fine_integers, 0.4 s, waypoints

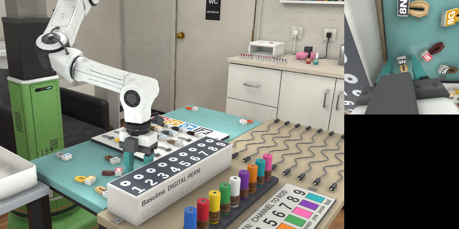R 854 -240 23, 0 0 -100, -97 -23 0, 50. Base. Camera 1502 -888 494, -60 73 -31, 77 64 2
85403,-24031,2255,-24612,19453,1,5020,0,0,0

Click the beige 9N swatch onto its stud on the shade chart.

85450,-24016,1468,-24627,19442,-13,50,-13,-1,-2
